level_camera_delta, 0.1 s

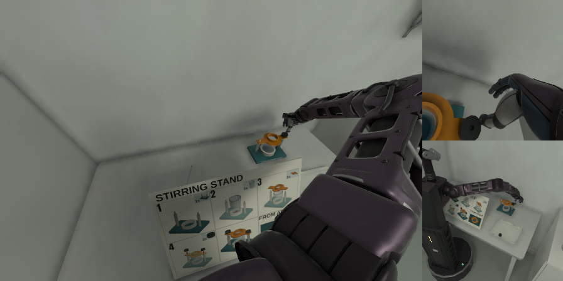R 377 467 534, 0 100 0, 23 0 97, 42, tips 13 14 105, 20 69 106, 5 69 105, -8 33 55, -18 33 50. Base. Head -30 46. Camera 590, 0 72 69, 100 0 0

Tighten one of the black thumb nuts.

R501499477500500500503t500497500i500500500m500500500r500500499l500500500 B500500500
